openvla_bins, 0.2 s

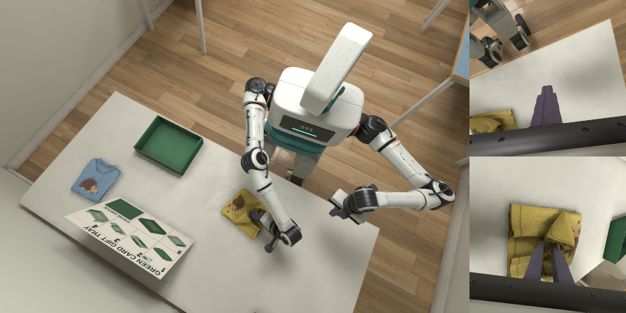R 83 269 1140, -48 -8 87, -59 -71 -39, 16. L 398 227 1012, -2 36 93, 73 64 -23, 0. Base. Camera 1196, 3 -36 -93

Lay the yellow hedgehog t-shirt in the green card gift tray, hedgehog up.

128 128 128 128 128 128 33 128 128 128 128 128 128 1 128 128 128
